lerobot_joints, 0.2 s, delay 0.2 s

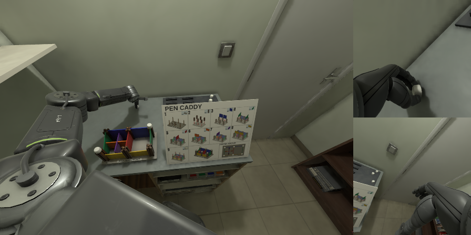R joints -22 134 46 93 111 -69 35, 526 -265 486, 0 0 -100, 100 0 0, 81, tips 13 -11 103, 18 89 104, 3 90 105, -10 90 102, -24 88 86. L joints 72 60 -99 66 49 -48 64, 577 529 28, -9 12 -99, -81 -59 0, 18, tips 12 -22 104, 20 -53 106, 5 -52 105, -8 -35 47, -18 -35 43. Torso joints 851. Base. Head 23 49. Camera 126 31 598, 61 26 -75, 39 -92 0
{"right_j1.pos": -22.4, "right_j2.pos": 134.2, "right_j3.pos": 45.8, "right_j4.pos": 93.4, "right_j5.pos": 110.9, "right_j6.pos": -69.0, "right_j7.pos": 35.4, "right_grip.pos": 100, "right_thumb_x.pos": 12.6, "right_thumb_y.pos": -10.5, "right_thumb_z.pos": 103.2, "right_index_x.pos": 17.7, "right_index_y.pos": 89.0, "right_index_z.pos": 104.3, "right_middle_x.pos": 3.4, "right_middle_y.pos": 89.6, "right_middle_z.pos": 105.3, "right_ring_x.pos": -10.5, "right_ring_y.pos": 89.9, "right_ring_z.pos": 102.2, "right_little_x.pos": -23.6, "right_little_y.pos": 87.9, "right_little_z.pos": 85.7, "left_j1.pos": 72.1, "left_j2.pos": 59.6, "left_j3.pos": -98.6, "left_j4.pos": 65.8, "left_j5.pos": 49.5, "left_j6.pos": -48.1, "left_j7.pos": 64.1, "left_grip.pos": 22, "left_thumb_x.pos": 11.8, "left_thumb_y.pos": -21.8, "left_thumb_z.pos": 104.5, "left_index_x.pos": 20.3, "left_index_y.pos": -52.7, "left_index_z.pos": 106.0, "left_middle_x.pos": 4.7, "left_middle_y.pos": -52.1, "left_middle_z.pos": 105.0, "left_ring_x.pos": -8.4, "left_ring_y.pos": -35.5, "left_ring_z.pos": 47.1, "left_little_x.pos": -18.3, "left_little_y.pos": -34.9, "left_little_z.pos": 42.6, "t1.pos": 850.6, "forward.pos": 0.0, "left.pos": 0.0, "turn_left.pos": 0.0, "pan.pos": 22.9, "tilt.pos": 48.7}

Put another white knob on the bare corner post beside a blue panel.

{"right_j1.pos": -22.4, "right_j2.pos": 134.2, "right_j3.pos": 45.8, "right_j4.pos": 93.3, "right_j5.pos": 111.0, "right_j6.pos": -69.0, "right_j7.pos": 35.3, "right_grip.pos": 100, "right_thumb_x.pos": 12.5, "right_thumb_y.pos": -10.3, "right_thumb_z.pos": 103.3, "right_index_x.pos": 17.8, "right_index_y.pos": 89.0, "right_index_z.pos": 104.3, "right_middle_x.pos": 3.3, "right_middle_y.pos": 89.6, "right_middle_z.pos": 105.3, "right_ring_x.pos": -10.6, "right_ring_y.pos": 89.9, "right_ring_z.pos": 102.2, "right_little_x.pos": -23.6, "right_little_y.pos": 87.9, "right_little_z.pos": 85.8, "left_j1.pos": 74.6, "left_j2.pos": 49.6, "left_j3.pos": -105.3, "left_j4.pos": 59.1, "left_j5.pos": 43.6, "left_j6.pos": -62.1, "left_j7.pos": 61.8, "left_grip.pos": 3, "left_thumb_x.pos": 14.4, "left_thumb_y.pos": -34.6, "left_thumb_z.pos": 101.4, "left_index_x.pos": 18.6, "left_index_y.pos": -43.6, "left_index_z.pos": 103.0, "left_middle_x.pos": 4.7, "left_middle_y.pos": -48.4, "left_middle_z.pos": 103.7, "left_ring_x.pos": -8.6, "left_ring_y.pos": -35.6, "left_ring_z.pos": 47.0, "left_little_x.pos": -17.9, "left_little_y.pos": -34.6, "left_little_z.pos": 42.8, "t1.pos": 849.9, "forward.pos": -0.1, "left.pos": 0.0, "turn_left.pos": 0.0, "pan.pos": 22.9, "tilt.pos": 48.7}
